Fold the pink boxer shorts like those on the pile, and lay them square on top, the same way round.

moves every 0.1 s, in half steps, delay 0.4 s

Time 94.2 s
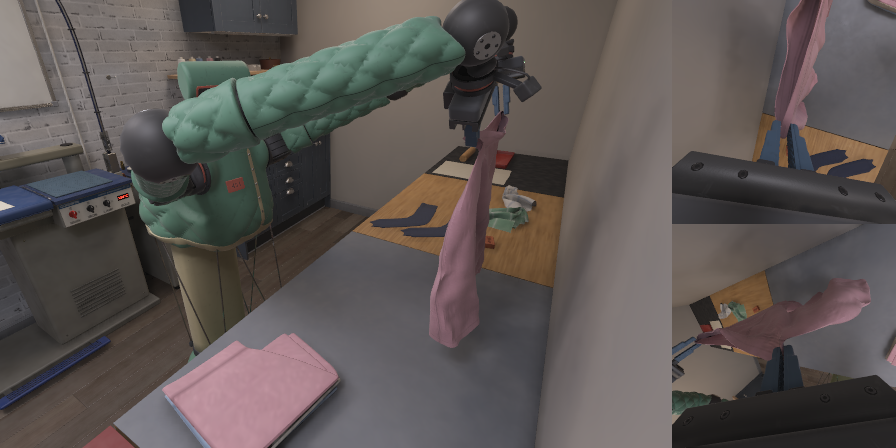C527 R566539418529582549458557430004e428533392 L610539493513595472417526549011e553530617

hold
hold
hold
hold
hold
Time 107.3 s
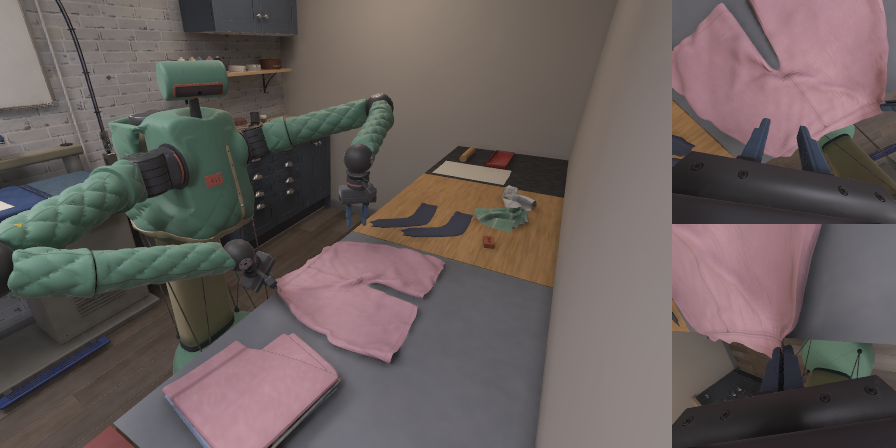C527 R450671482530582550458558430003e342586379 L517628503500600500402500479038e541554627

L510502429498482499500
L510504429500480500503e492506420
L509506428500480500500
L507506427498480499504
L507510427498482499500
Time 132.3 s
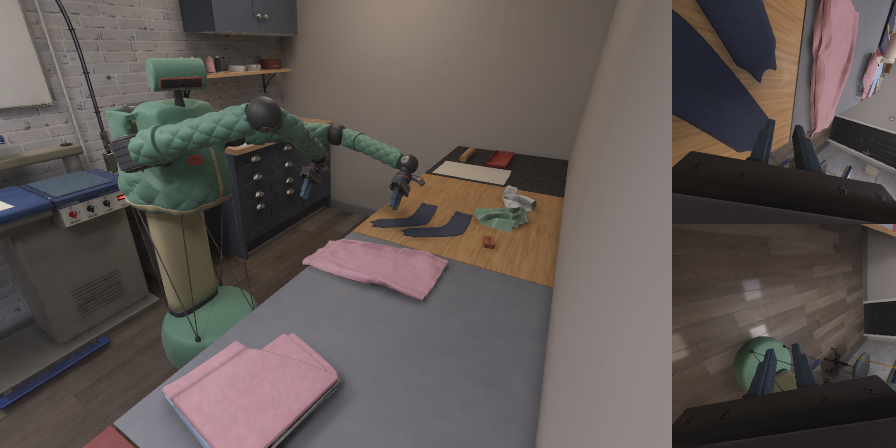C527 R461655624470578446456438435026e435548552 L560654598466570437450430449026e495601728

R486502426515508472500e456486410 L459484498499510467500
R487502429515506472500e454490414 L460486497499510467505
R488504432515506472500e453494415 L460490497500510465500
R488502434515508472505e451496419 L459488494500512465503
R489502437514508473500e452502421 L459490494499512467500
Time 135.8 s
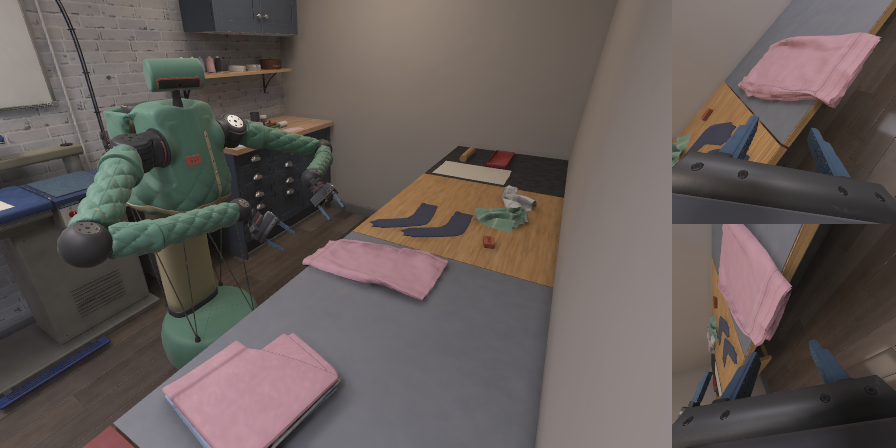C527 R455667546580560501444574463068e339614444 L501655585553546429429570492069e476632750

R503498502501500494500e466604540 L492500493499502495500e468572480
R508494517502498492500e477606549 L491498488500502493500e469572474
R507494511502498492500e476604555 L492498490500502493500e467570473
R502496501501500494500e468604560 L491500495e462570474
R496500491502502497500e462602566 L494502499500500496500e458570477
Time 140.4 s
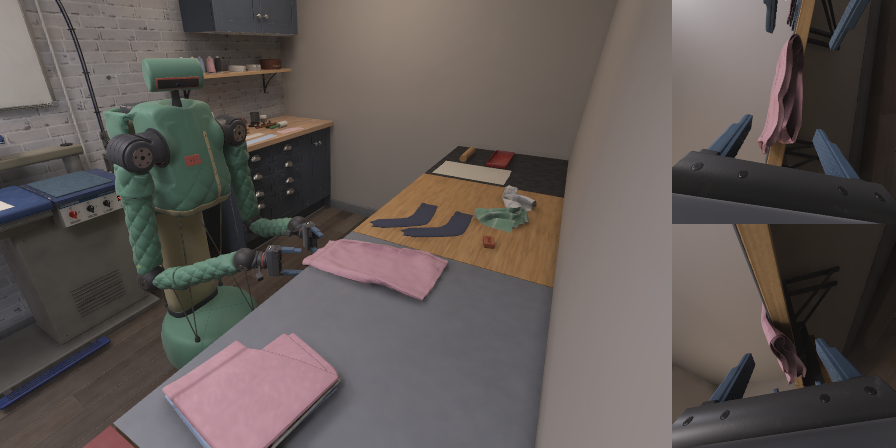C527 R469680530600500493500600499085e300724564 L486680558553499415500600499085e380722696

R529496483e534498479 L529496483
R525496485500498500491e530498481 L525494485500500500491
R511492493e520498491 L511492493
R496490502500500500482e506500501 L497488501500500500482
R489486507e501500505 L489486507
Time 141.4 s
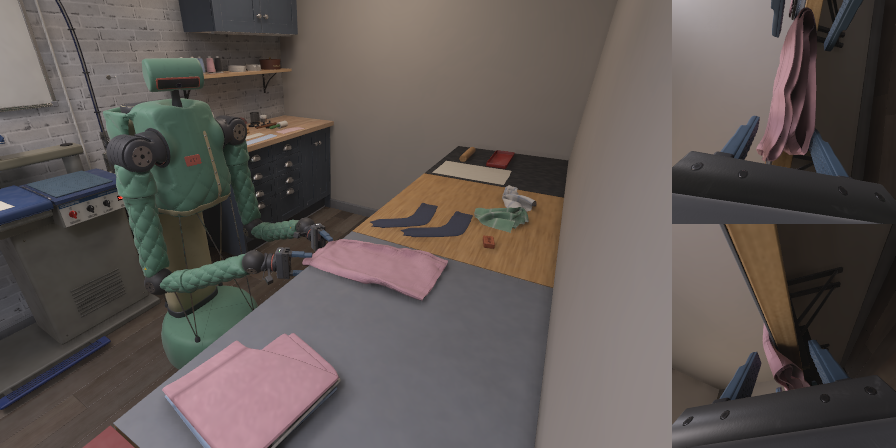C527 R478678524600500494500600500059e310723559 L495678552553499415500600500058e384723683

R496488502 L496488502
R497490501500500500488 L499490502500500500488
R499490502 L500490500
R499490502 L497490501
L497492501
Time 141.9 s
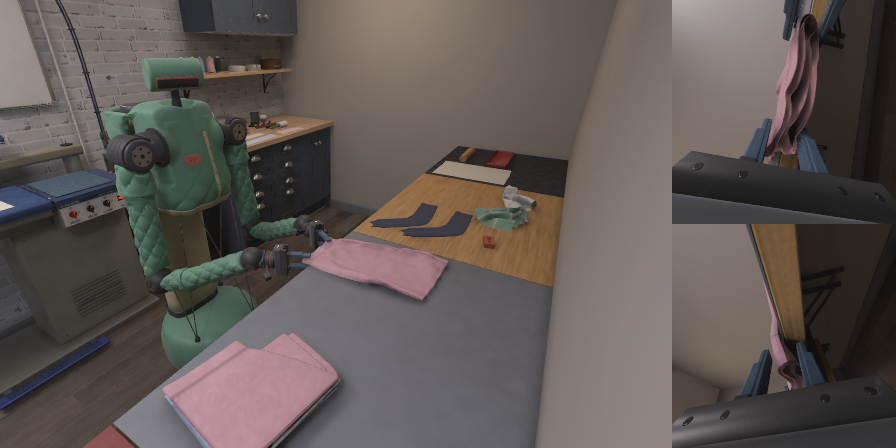C527 R477675525600500494500600500035e310723560 L493675553553500415500600500035e383723683

hold
hold
R499498502500500500491 L499496502500500500490
hold
hold
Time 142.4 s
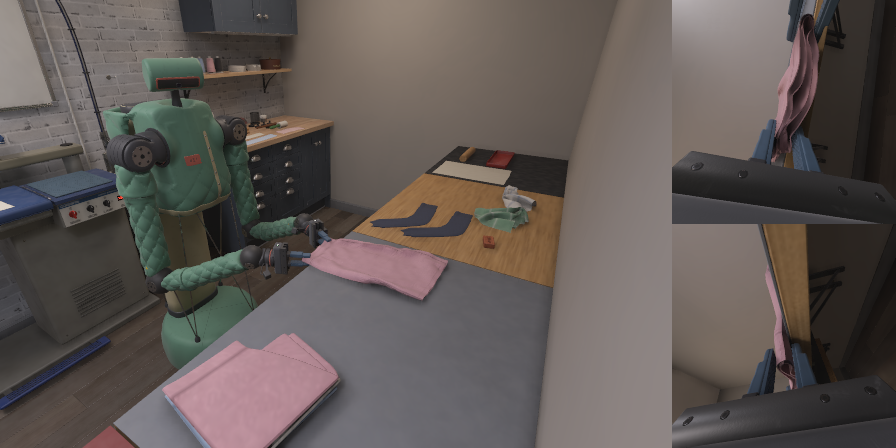C527 R477674525600500494500600500023e311723561 L493674553553500415500600500023e382723682

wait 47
R497496501500500500493 L500498500499500497494
R497496501500500500493 L500498500498500499494
R499498502500500500493 L497496501500500500494
R500498500 L497496501
hold
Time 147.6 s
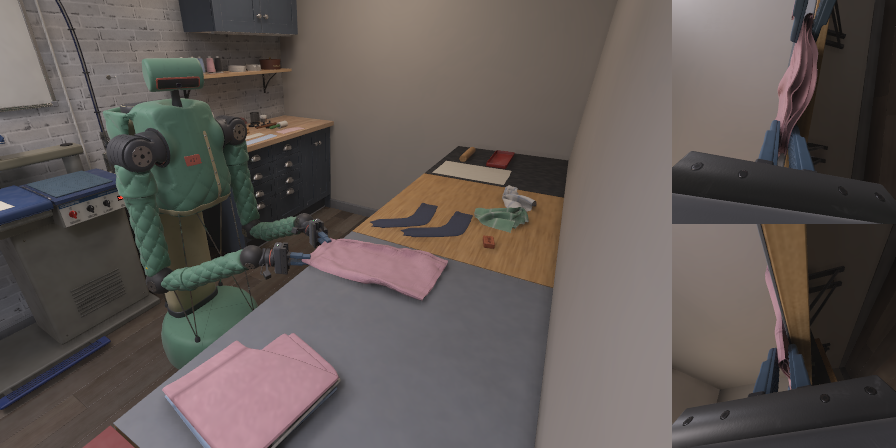C527 R477674525600500494500600500014e311723561 L493674553553500415500600500013e383723682

R497496501
hold
hold
hold
hold
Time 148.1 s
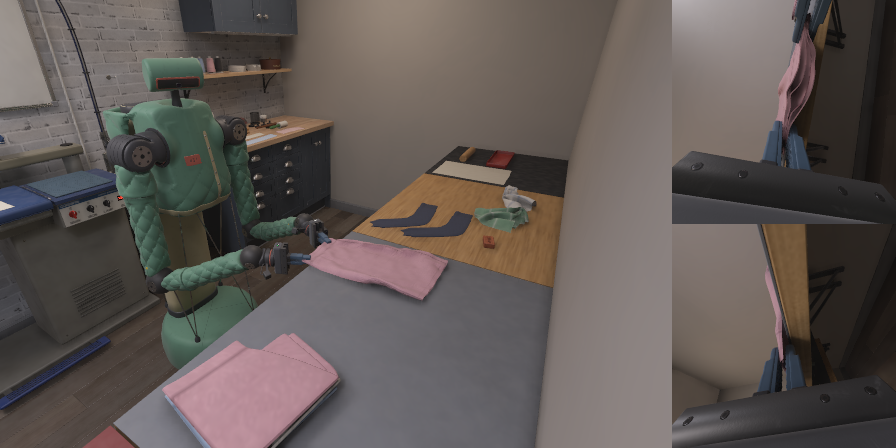C527 R477674525600500494500600500007e311723561 L494674553553500415500600500007e383723682

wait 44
R500490500 L499490502
R500482500 L500484500
R501474498502500501500 L501474498501498503500
R501466498 L503466499502498504500
R504458498502502504500 L503458499502500504500
R507450497504502505500 L505452496504500505500
R510440495503500507500 L510442495505500508500
R512438491505500508500 L513436494505500510500
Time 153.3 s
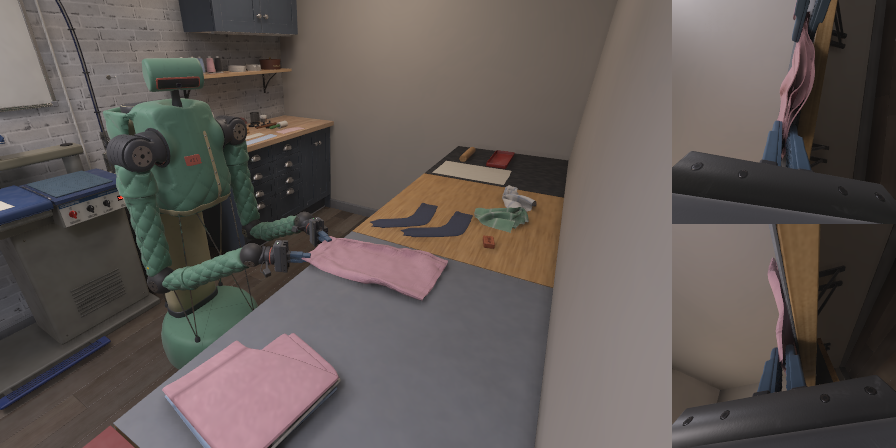C527 R477671525600501494499600500007e313723561 L494671553553500415500600500007e383723679

R513434489505500510500 L515432490505500510500e541490433
R516430489507500511500 L518432490507500511500e547486430
R518432490507500511500 L518434490507500511500e554482434
R517432492507500511500 L518432490505500510500e560478440
R515430490505500510500 L515430490505500510500e561474441
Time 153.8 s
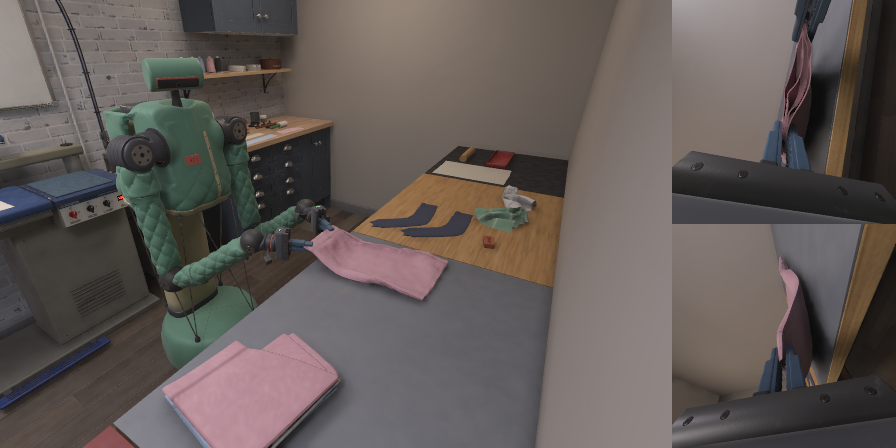C527 R480658523600506493494600504007e326722563 L496657552553507416493600504007e388722667

R514430492505500510500e582472477 L514430492506500509500e563472442
R512432491505500510500e581468474 L514430492506500509500e565468443
R515432490506500509500e579466471 L514432492505500510500e566466446
R515428490506500509500e580460469 L515428490505498510500e567460447
R514428492505500510500e578456468 L515430490506498509500e569456448
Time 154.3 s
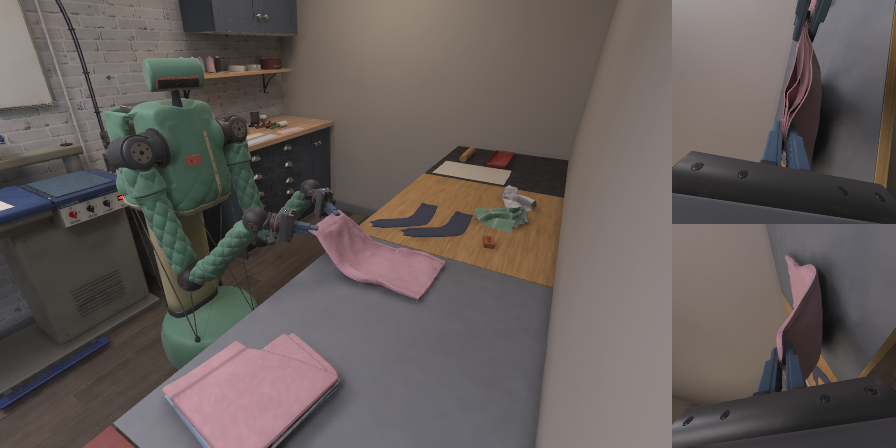C527 R485640520598517494483598510007e347717558 L502640548552518416483598510007e402717650

R512428491505500510500e575454466 L514428492506500509500e568454450
R512428491506500509500e573452465 L513428494505500510500e567452452
R511428493506500509500e565450451 L511428493505500510500e566448453
R510428495504500509500e548446414 L510428495506500509500e581446479
R506428494504500509500e530440385 L508428495506500509500e604442514
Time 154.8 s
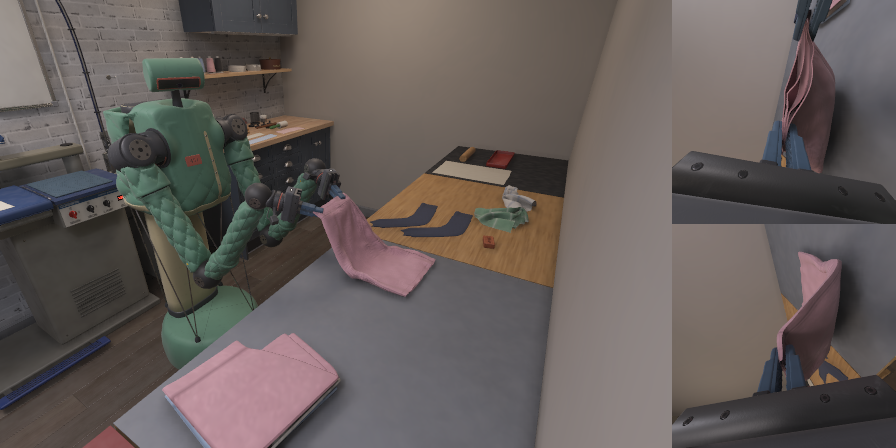C527 R489622517596527496474595516007e369707551 L506622546550527418474595515007e419708636

R502428497506500509500e521434377 L504428498506500509500e614438536
R500428500506500509500e519428380 L502428501504500509500e612432543
R497426501505500510500e517422384 L499426502504502509500e609426543
R496428502505500508500e513418391 L495426504505502508500e602420544
R493426503505500508500e509414397 L493426503505500508500e595414544
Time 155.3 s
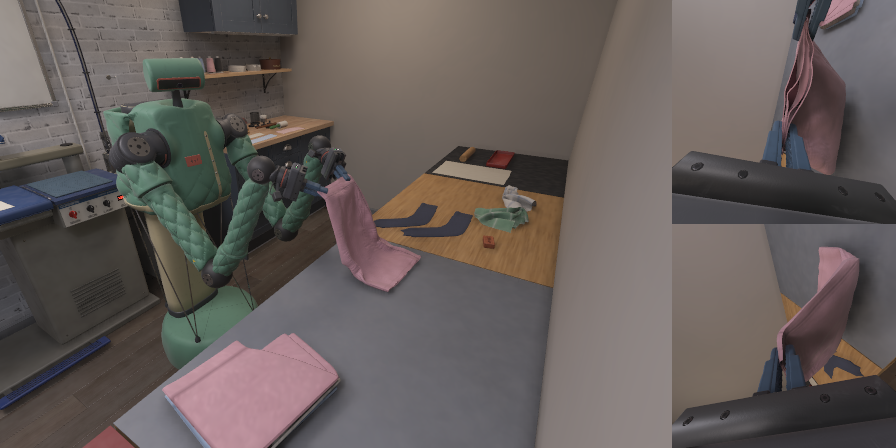C527 R493603515593536497466592520007e384693532 L510603544547536420465591521007e441693629

R492428505505498508500e506410405 L492428505504500509500e587412541
R490426505505498508500e503404410 L491426506504502509500e583406541
R490428505506498509500e502402417 L490428505505502508500e576404541
R490428505506500509500e507410439 L490426505505500508500e567402541
R489428507505500508500e506412448 L489428507505502508500e560400539
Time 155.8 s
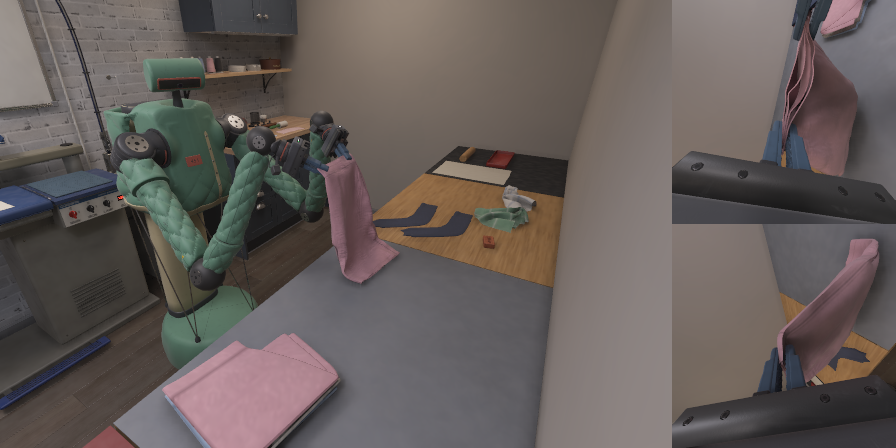C527 R493584515590544498458587526007e388671501 L510584543544544422457587525007e470672640

R488428509505498508500e508416456 L488428509504502509500e546412521
R483428508505498508500e499414455 L485430510505500508500e535424505
R480434509504500505500e502424466 L482432510503500507500e529424513
R478440510502500504500e506444483 L478440513501502505500e524436515
R476448516502498504500e503450483 L477448514502502504500e518444516
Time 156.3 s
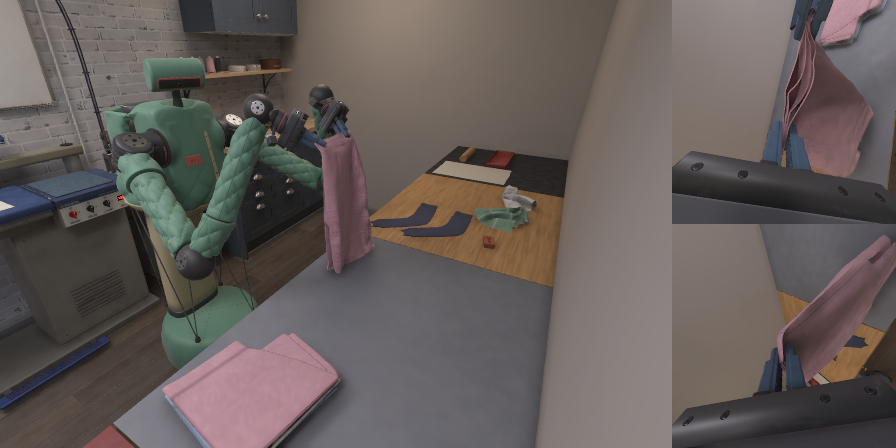C527 R491566516586551501451582530007e390644481 L508566545540551424451582529007e491644651

R479458515502500504500e490450475 L478458513e518448525
R481466512e491462480 L481464512501500503500e512462519
R485474510502500501500e495478490 L485474510e507476511
R488482504e493484489 L490482505e504482512
Re491494492 L493488503
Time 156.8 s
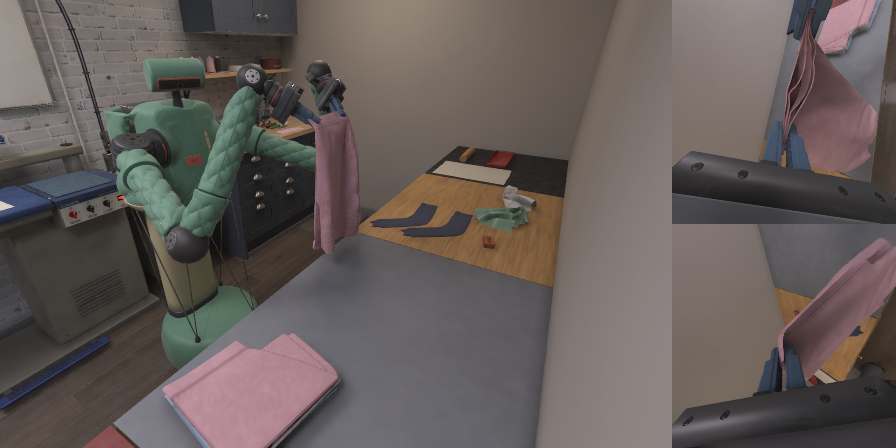C527 R486549519583555503447578532007e391623472 L504550547536556426446578532007e499623654

R496494502
L496496502500500500500
hold
hold
hold
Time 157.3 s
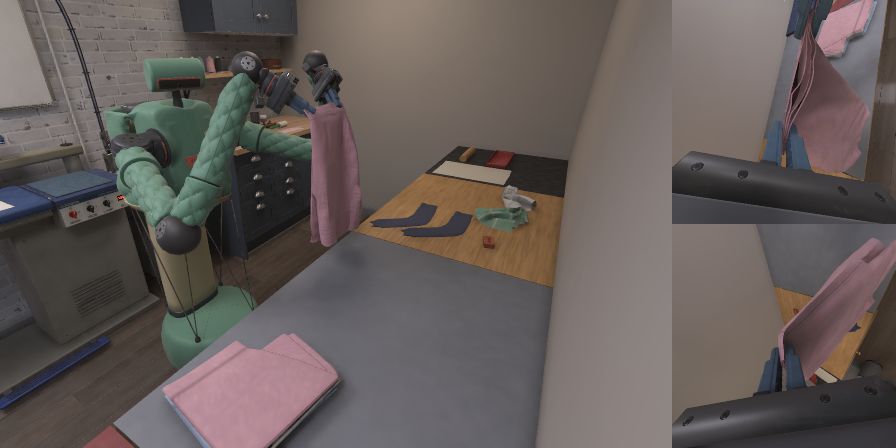C527 R483544521582557503446577533007e388614467 L501544549536557426445577532007e502614658

R495496501
L496494502
hold
hold
hold
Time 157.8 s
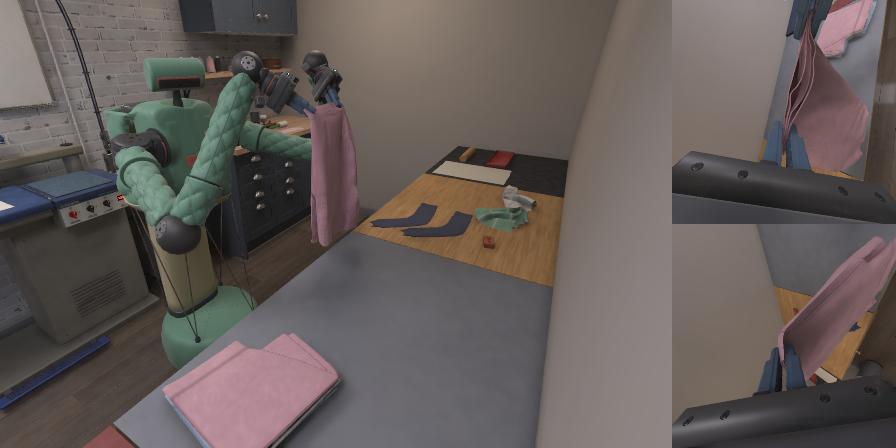C527 R484544521582557503446577533007e388614468 L501544549536557426445577532007e502614658

hold
hold
hold
hold
hold
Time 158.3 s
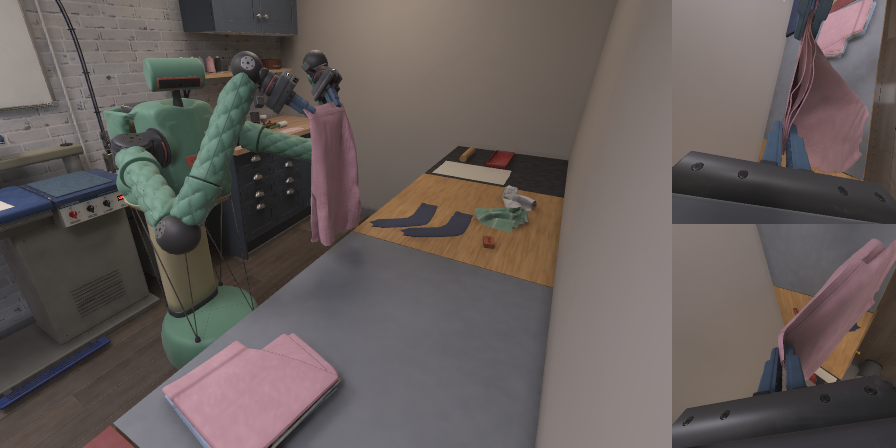C527 R483544521582557504446577533007e388614467 L501544549536557426445577533007e502614658

hold
hold
hold
hold
hold
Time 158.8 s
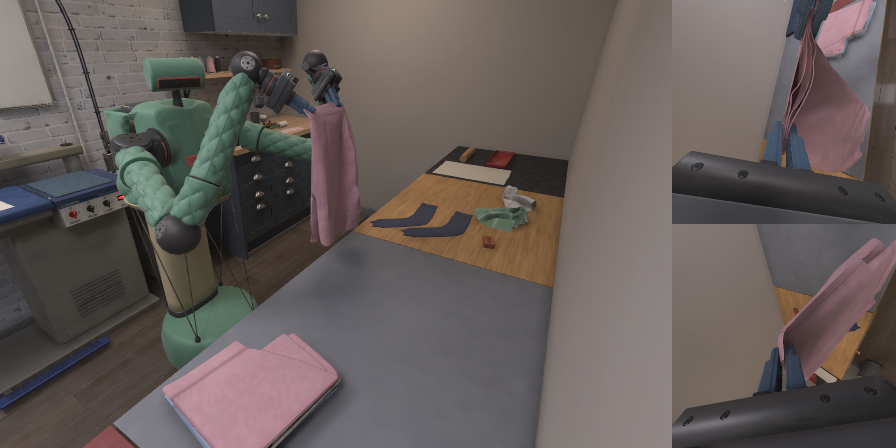C527 R483544521582557504446577533007e388614467 L501544549536557426445577533007e502614658

hold
hold
hold
hold
hold
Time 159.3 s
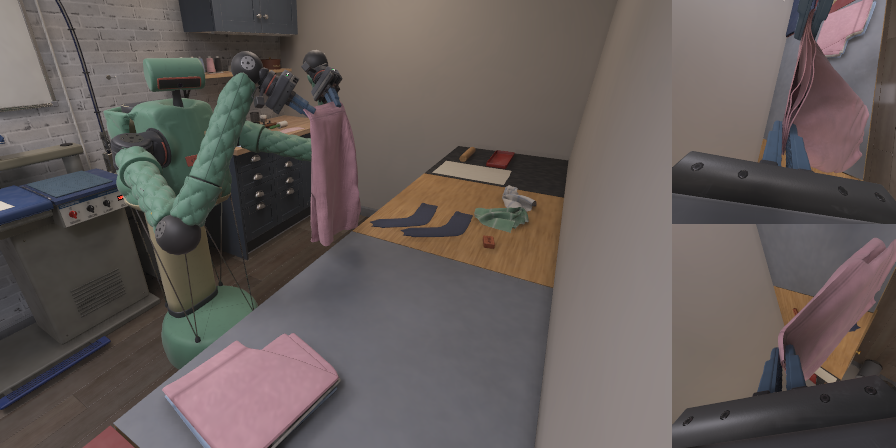C527 R483544521582557504446577533007e388614467 L501544549536557426445577533007e502614658

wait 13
B500497500
B502491498
B504484497
B506477495
B507470494
B509463492
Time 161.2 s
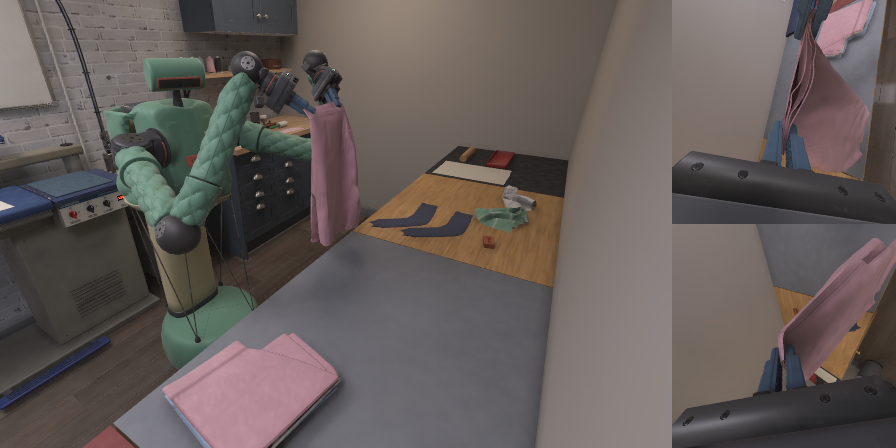C527 R483544521582557503446577533007e388614467 L501544549536557426445577532007e501614658

B510456491
B511452490
B513446489
B513444488
B514439487
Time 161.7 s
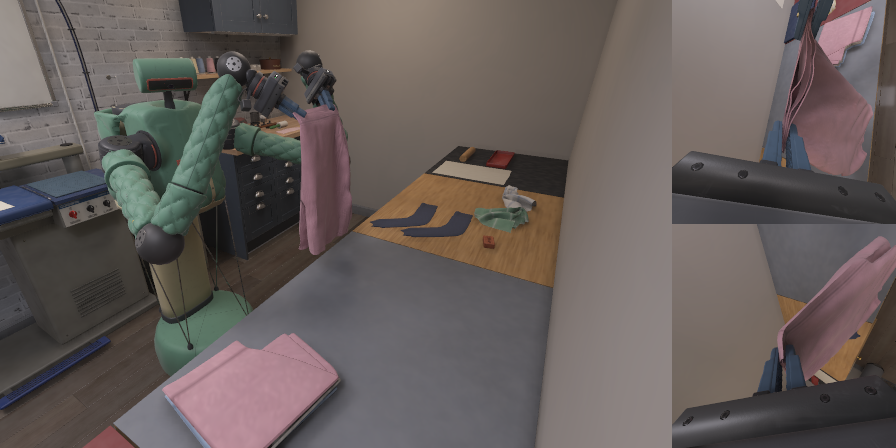C527 R477544503582557502446577534007e380614452 L495544532534557425445577534007e498614640

B514438487
B515436486
B515435486
B515436486
B515438486
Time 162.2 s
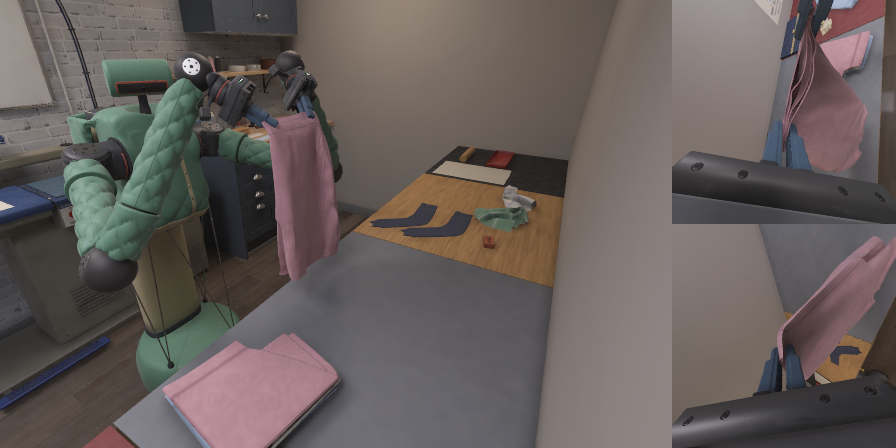C527 R461544468582557498448577536007e363614421 L480544495531557424447577536007e488614604

B514440487
B513442488
B512446489
B511451489
B511456490
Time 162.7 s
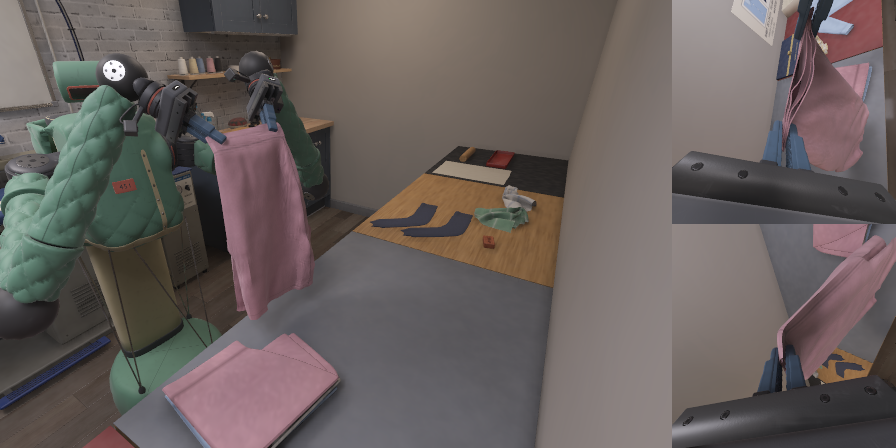C527 R441544427582556494450577539007e340614385 L461544453527557422449577539007e475614562

B509463492
B507469494
B506476495
B504483496
B502491498
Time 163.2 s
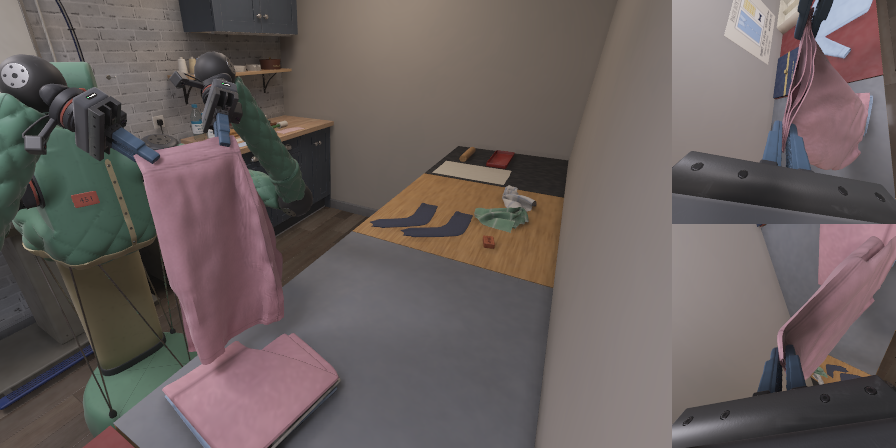C527 R422544394582556491452577541007e321614357 L444544420524557421451577541007e463614528

hold
hold
hold
hold
hold
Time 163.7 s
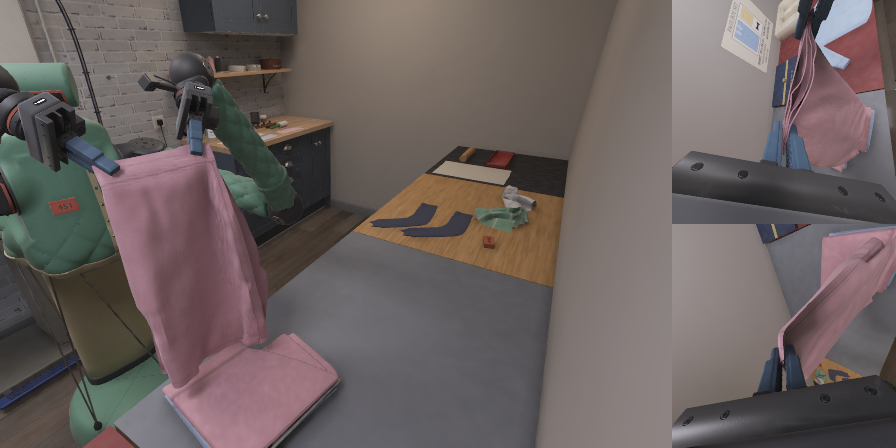C527 R415544381582556489452577542007e313614346 L437544406522557421451577542007e457614515

hold
hold
hold
L498498503
hold
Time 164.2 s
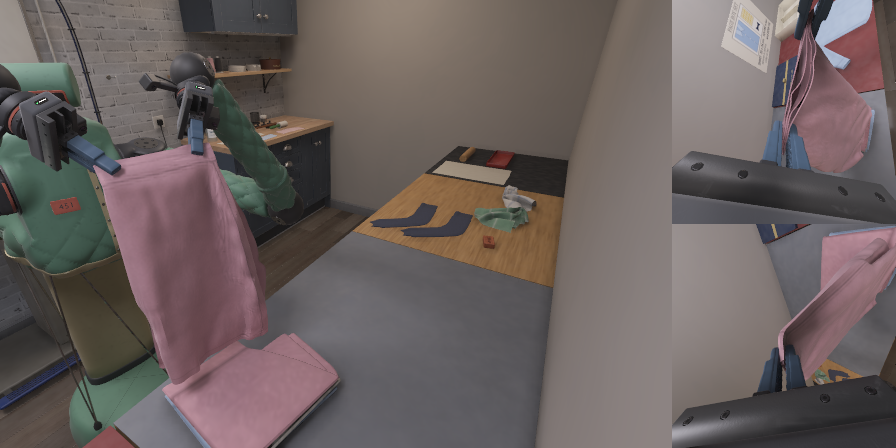C527 R415544382582557489452577542007e312614346 L437544407522557421451577542007e457614514

hold
R497498501
hold
hold
hold
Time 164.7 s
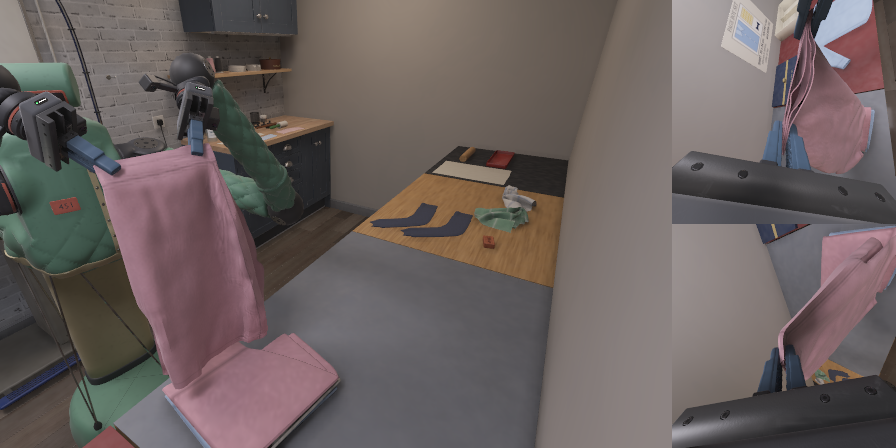C527 R415544382582557489452577542007e312614346 L437544407522557421451577542007e457614514

hold
hold
hold
hold
hold
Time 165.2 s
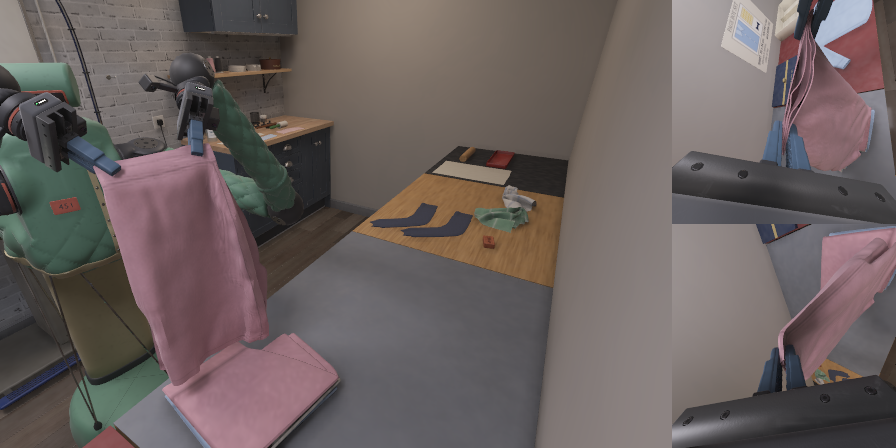C527 R415544382582557489452577542007e312614346 L437544407522557421451577542007e457614514

hold
hold
hold
hold
hold
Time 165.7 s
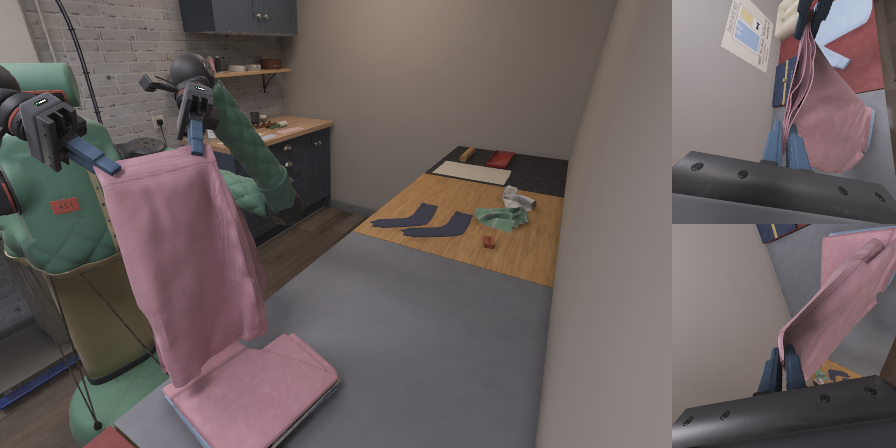C527 R415544382582557489452577542007e312614346 L437544407522557421451577542007e457614514

hold
hold
hold
hold
hold
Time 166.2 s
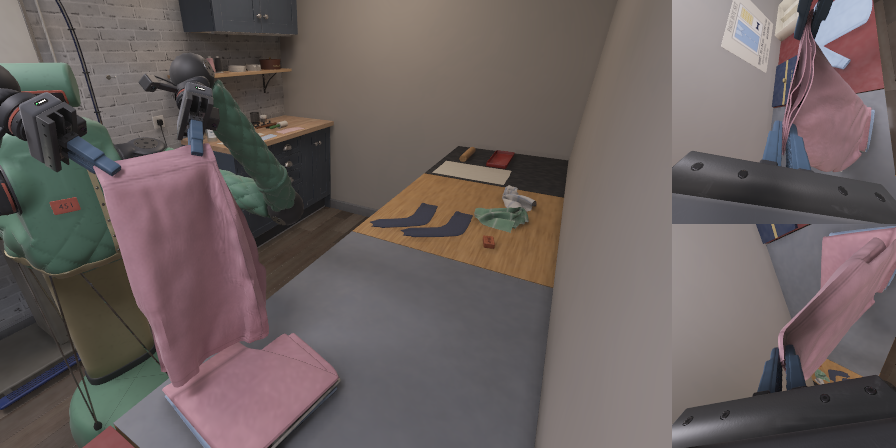C527 R415544382582557489452577542007e312614346 L437544407522557421451577542007e457614514

hold
hold
hold
hold
hold
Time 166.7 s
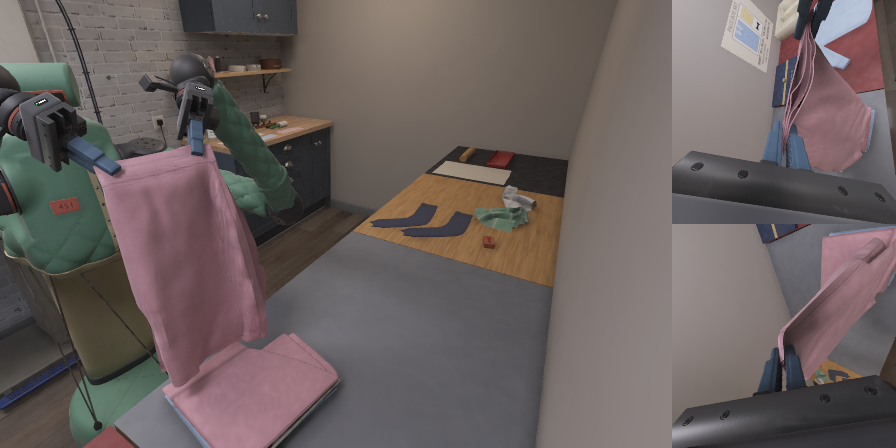C527 R415544382582557489452577542007e312614346 L437544407522557421451577542007e457614514

hold
hold
hold
hold
hold
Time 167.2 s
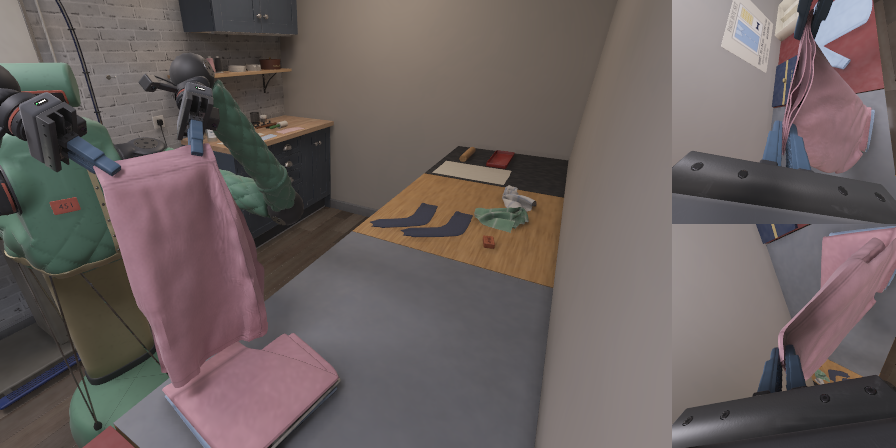C527 R415544382582557489452577542007e312614346 L437544407522557421451577542007e457614514

hold
hold
hold
hold
hold
